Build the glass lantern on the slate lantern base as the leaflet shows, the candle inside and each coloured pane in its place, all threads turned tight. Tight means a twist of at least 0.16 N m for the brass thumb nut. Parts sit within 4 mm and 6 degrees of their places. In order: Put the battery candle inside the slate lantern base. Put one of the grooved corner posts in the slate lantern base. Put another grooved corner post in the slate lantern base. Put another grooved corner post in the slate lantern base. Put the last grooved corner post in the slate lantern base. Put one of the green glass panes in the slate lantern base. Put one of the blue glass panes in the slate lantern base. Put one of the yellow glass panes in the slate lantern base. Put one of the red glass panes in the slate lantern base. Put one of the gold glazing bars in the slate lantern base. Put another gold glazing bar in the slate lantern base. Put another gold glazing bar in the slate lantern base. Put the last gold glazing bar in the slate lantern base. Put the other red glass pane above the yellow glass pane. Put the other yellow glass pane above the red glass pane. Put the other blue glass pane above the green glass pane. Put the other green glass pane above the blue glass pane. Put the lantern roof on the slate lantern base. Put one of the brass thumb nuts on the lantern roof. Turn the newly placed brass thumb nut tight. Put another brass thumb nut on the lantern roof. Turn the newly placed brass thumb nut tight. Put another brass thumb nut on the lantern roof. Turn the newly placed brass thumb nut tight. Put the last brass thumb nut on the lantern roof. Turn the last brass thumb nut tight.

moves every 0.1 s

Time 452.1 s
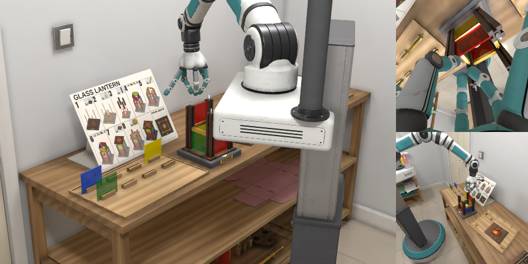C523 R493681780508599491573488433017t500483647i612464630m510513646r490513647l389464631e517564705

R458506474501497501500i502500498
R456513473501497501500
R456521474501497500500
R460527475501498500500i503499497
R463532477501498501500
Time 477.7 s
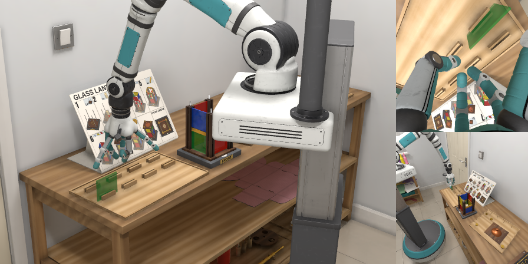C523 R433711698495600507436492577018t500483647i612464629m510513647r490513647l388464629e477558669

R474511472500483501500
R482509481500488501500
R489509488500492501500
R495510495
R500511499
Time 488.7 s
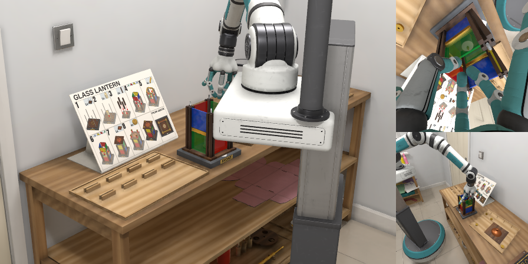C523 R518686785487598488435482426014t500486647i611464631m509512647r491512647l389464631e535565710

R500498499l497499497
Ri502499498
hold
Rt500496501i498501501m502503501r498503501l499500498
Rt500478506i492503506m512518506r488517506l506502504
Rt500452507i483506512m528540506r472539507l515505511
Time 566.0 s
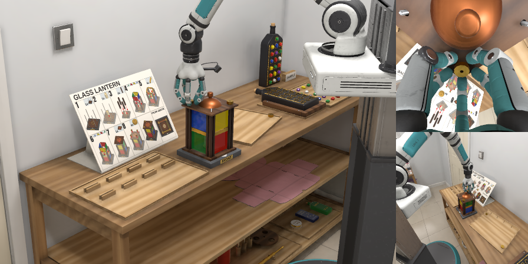C523 R491688775500600501434500425032t500475647i523493647m514519646r486519646l477493647e547545747

R501499500500447500500
R501500500500447500500
R501499500500447500500
R501499500500447500500
R501499500500447500500t500503500i497501500m498498500r501498500l503501500
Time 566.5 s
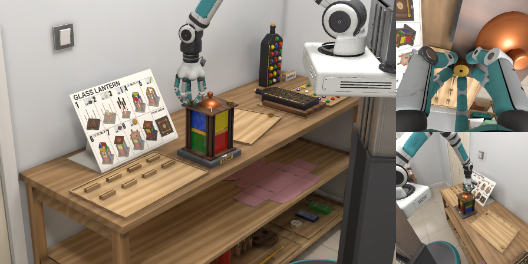C523 R491688775500600500527500404032t500475647i523493647m514519646r486519646l477493647e547545747

R501499499500446500500t500505500i495502500m497497500r502496500l505501500
R501499499500453500500t500505500m497497500
R501499500500473500500t500505500i494502500m497496500r503496500l505502500
Rt500503500m497496500r503496500l504502500
Rt500503498i495501497m498497498r502497498l504502497
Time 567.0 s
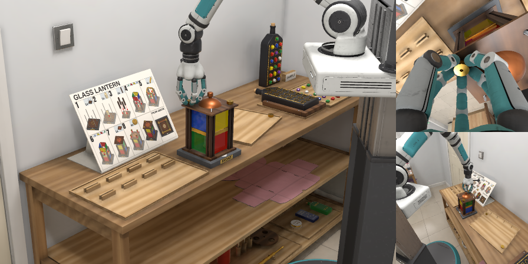C523 R491688775500600500579500439021t500481647i518495648m511515647r489515647l481494647e547545747

Rt500506496i490502494m495493495r505493495l510503494
R501500500500507500500t500510494i485504491m493490492r508489492l515505491
R501499500500527500500r508490493
R501499500500545501500i486503492l515503492
R501499500500552501500m493492494
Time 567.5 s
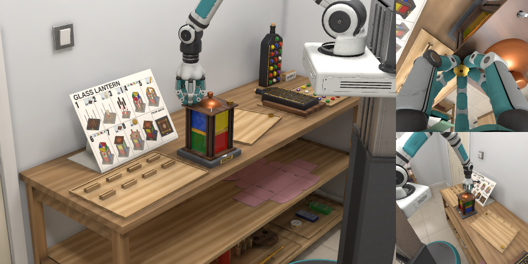C523 R491688775500600500552500415018t500482646i516496646m510513645r490514645l482495646e547545747

R501499500500553500500
R501499500500553500500
R502499500500553500500
R502499500500553500500
R502499500500553500500l515501491
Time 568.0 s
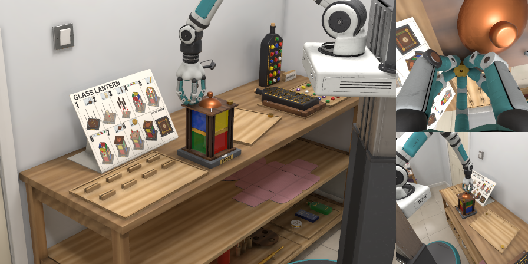C523 R491688774500600500457500410018t500482646i516496646m510513645r490514645l482495646e547545747

R502498500500553500500
R502498500499553500500
R502499500499553500500
R502498500500554500500
R503498500500554500500
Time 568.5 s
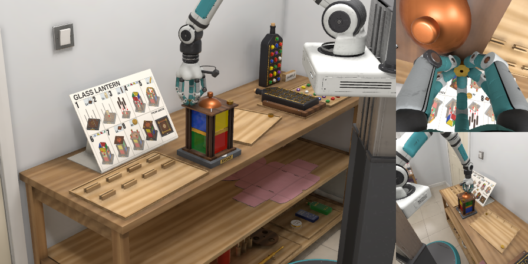C523 R491688775500600500403500477018t500482646i516496646m510514645r490514645l483495645e547545747

R503499500500553500500i486501492m493492494r507490493l515501492
R503498500500553500500
R502498499500553500500
R502498499500553500500
R503498499499553500500
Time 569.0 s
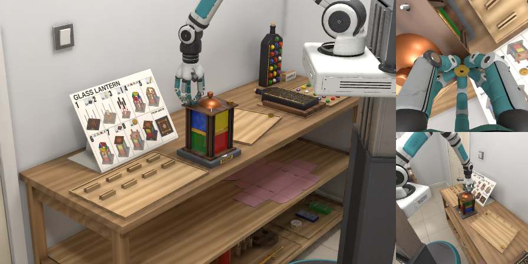C523 R491688775500600501435499576018t500483646i517496646m510514645r490514645l483495645e547545747

R503498499499553500500
R502498499500553500500
R502498499500553500500
R502498499500554500500i485501492m492493495r506490494
R502498499500554500500
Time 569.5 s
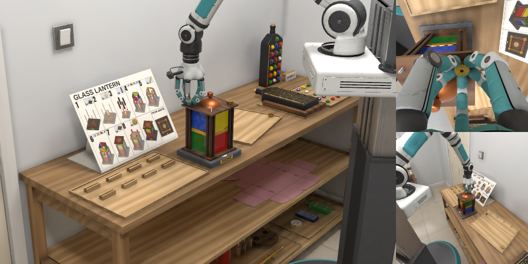C523 R491688775500600500519500598018t500482646i517496646m510514645r490514645l483494645e547545747

R502498499500553500500
R502498499500553500500
R502498499500553500500
R502498499500553500500t500507496i487501493m494495496r505493495l512501494
R502498499500553500500t500503499i495501498m498498499r502497499l505500498
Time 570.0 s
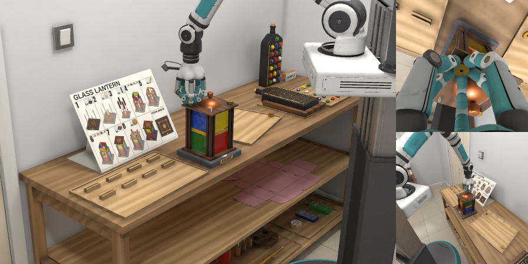C523 R491688775500600500596500528018t500482646i517495646m510513645r490513645l483494645e547545747

R501498499500552500500t500500499i501500500m500501500r500501500l500501500
R501498499500535500500t500500499m500501500l499500500
R501499499500514500500t500500499m500501500r499501500
Rt500499500i501500500m500501500
R501499500t500498500i502499500m501502500r498502500l498499500
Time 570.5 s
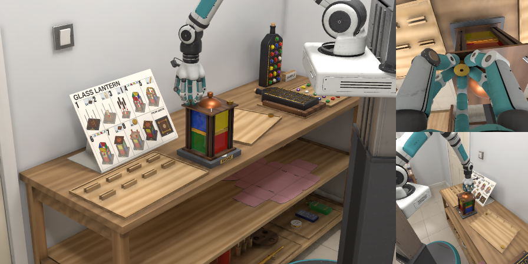C523 R491688775500600500597500477022t500480646i519494647m512515646r489515645l481494646e547545747

R501499500500499500500t500498500i503499499m502503499l497498499
R501499500500482500500m501502500
R501499500500461500500t500498500i502499500m501502500r499502500l499499500
R501499500500450500500i502499501m501502501r498502501l499500501
R501499500500447500500t500499501m501502501r498502501l499500501
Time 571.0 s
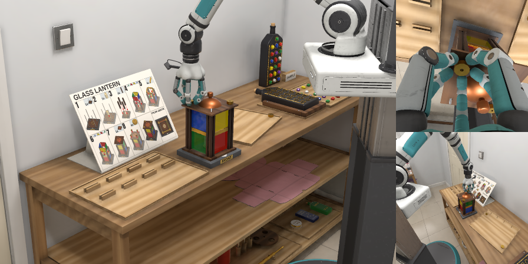C523 R491688775500600500597500524028t500477646i522493646m513518645r487517646l478493646e547545747

R501499500500447500500t500499501r499502501l499500501
R501499500500447500500m501501501
R501499500500447500500
R501499500500447500500r499501500
R501499500500447500500
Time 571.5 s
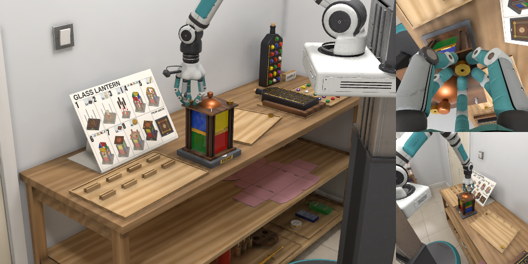C523 R491688775500600501532499595032t500476647i523493647m514519647r486519646l477492647e547545747

R501499500500447500500
R501499500500447500500
R501499500500447500500
R501499500500447500500
R501499500500447500500
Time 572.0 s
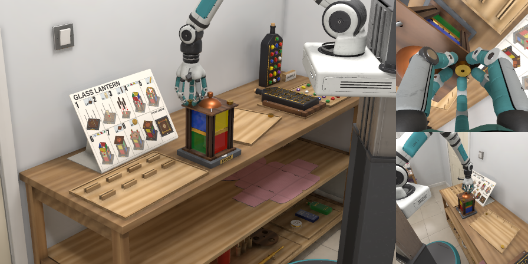C523 R491688775500600501438499579032t500476647i523493647m514519647r486520646l477492647e547545747

R501499500500446500500
R501499500500446500500
R501499500500447500500
R501499500500447500500
R501499500500447500500
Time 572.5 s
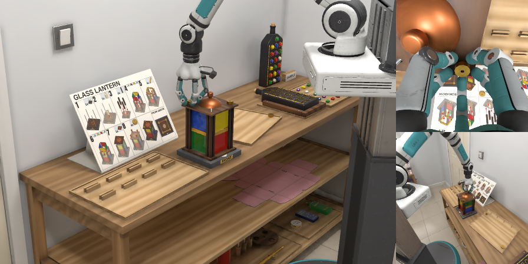C523 R491688775499600500400499490032t500476647i523493647m514519647r486520646l477492647e547545747

R501499500501447500500
R501499500501447500500
R501499499500447500500
R501499499500447500500
R501500500500447500500
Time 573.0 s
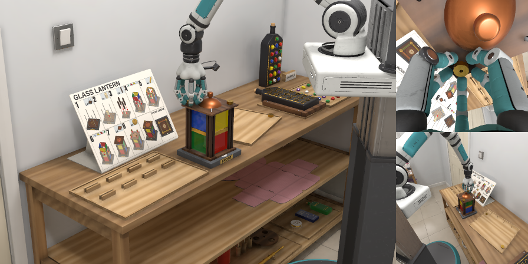C523 R491688774500600500454500411032t500476647i523493647m514519647r486520646l477492647e547545747

R501499500500447500500
R501499500501447500500
R501499500501447500500
R501499500500447500500t500504500i497501500m498497500r502498500l503501500
R501499500500447500500t500505500i495501500m497496500r503497500l505502500
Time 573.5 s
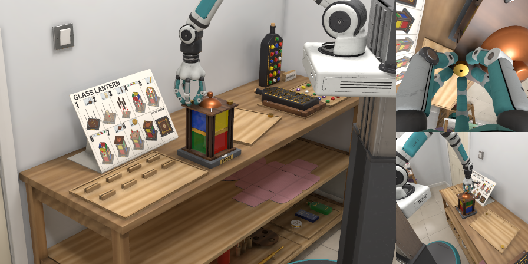C523 R491688775500600500549500413031t500477647i522493647m514519647r486520646l478493647e547545747

R501499500500457500500t500505500m497496500r503496500
R501499500500478500500t500505500i495501500m497496500r503496500l505502500
R501499500500494500500t500501500i496501500m497497500r503496500l504501500
Rt500502499i498501499m498498499r501498499l503501499
Rt500506497i493503496m496494496r504494496l508503495
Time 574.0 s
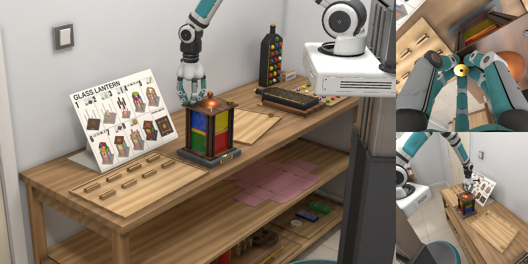C523 R491688775500600500579500439022t500481647i517494647m510514647r489516647l482494648e547545747

R501500499500510500500t500511494i487504492m493490492r507490492l514505491
R501500499500531500500t500512494i486505492m492489492r508488492l515505491
R502499499500547500500i486505492r507489493
R502498499500552500500l514503492
R502499500500553500500i487506492l515503492
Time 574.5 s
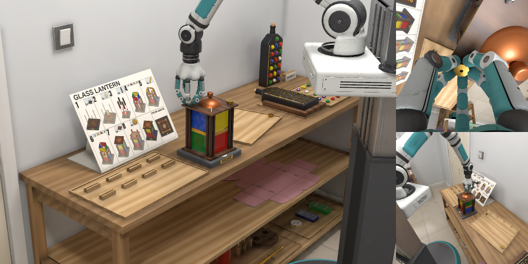C523 R491688775500600500531500405019t500482646i516494646m510513646r490515645l483495646e547545747

R502499500500553500500
R501498500500553500500
R501498500500554500500
R501499500500554500500
R502498500500553501500r506488493
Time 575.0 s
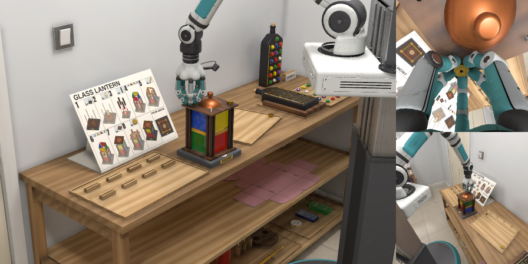C523 R491688775500600500437500423019t500483646i516495646m510514646r490515646l483495646e547545747

R502498500500553501500
R502499500500553500500
R501498500499553500500
R502498500499553500500
R502498500500553500500
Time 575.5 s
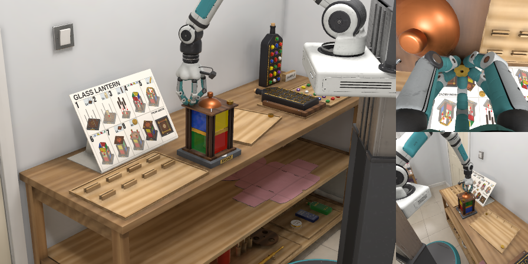C523 R491688775500600500401500511019t500483646i516495646m510514646r490516646l483495646e547545747

R502498500500553500500
R502498500500554500500r506487493l515502492
R502498500500554500500
R502498500500553500500
R502498500500553500500
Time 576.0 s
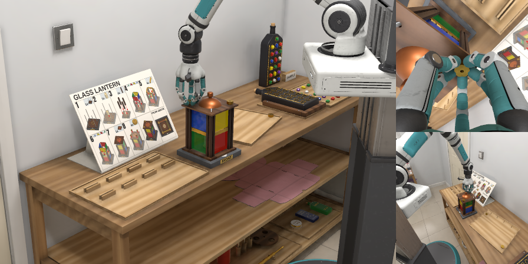C523 R491688775500600500455500589019t500483646i516495646m510514646r490515646l483495646e547545747

R503498500500553500500
R503498500500553501500
R503498500500553501500
R502498500500553500500
R502498499499554500500
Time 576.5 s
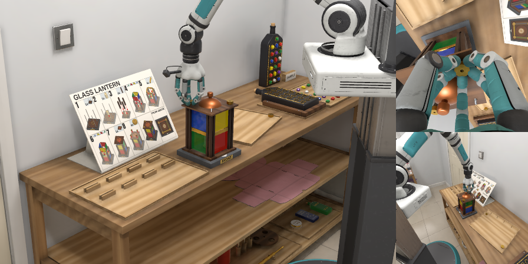C523 R491688775500600500550500587019t500483646i516494646m510513646r490515646l484495646e547545747

R502498499500554500500
R502498499500553500500
R502498499500553500500t500507496i491504495m494493495r504491495l511502494
R502498499500553500500t500502499i497501499m498498499r501497499l503501499
R502498499500549500500t500499500i501500500m500501500r500501500l499500500
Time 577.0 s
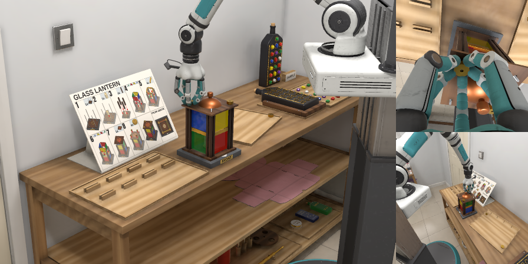C523 R491688775500600500600500505019t500482647i517494646m510513646r490515646l483495646e547545747

R502498499500531500500m501501500
R502499499500512500500r499501500
R501499500t500500499i500501499m501501500l500500499
R501499500t500498499i502500499m502503500r497503500l497499499
Rt500495499i505500499m503504500r497503500l495498499
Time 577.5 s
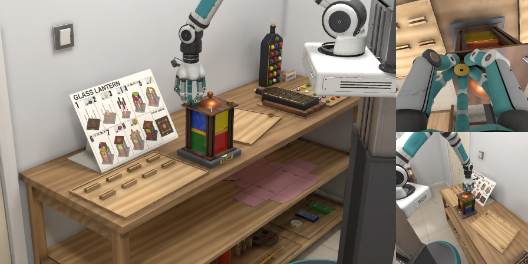C523 R491688775500600500597500476024t500479647i519493646m512515646r489517646l481494646e547545747

Ri505499500l495498501
R501499500500486500500i503500501m501503501l497499501
R501499500500464500500t500500501i501500501r499501501l499499501
R501499500500451500500
R501499500500448500500
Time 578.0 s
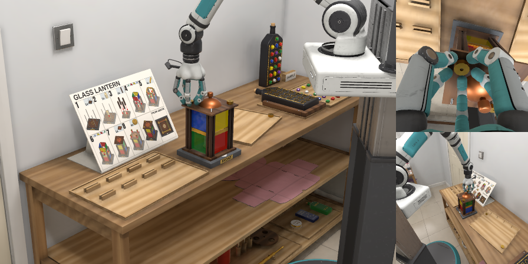C523 R491688775500600500598500521032t500476647i524493647m514519647r486520647l477492647e547545747

R501499500500447500500
R501499500500447500500
R501499500500447500500
R501499500500447500500
R501499500500447500500
